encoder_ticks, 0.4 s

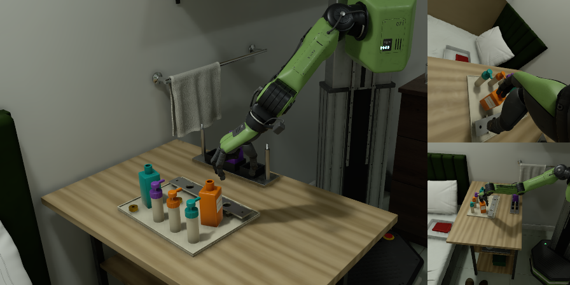R joints 35 44 73 -110 67, 477 -580 933, -12 5 -99, -10 -99 -4, 63, tips 15 8 124, 23 85 125, 7 86 125, -10 40 66. Torso joints 686. Base. Camera 1583 -765 1505, -91 11 -40, 14 99 -5
2448,2550,2879,802,2808,63,15,8,124,23,85,125,7,86,125,-10,40,66,686,0,0,2048

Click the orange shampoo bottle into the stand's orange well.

2462,2598,2742,852,3013,63,15,7,124,23,85,125,7,86,125,-10,40,65,686,0,0,2048
